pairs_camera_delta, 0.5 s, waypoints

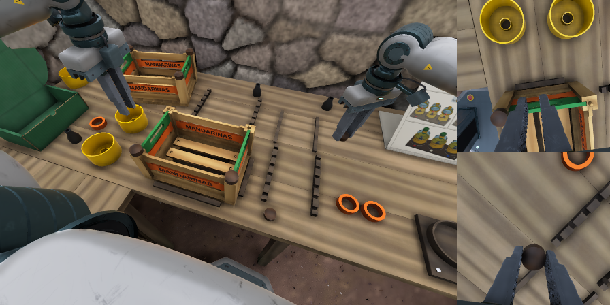R 349 -56 599, 0 59 80, -96 23 -17, 32. L -269 -121 518, 0 59 81, 31 -76 56, 18. Base. Head 24 53. Camera 560, 0 -59 -80

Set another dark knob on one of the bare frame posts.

R: position x=-207 y=-42 z=-46 rotation rx=-0.1 ry=-0.3 rz=+0.1 grip=-10 | L: position x=+0 y=+0 z=-1 | base forward=+0 left=+0 turn_left=+0.0
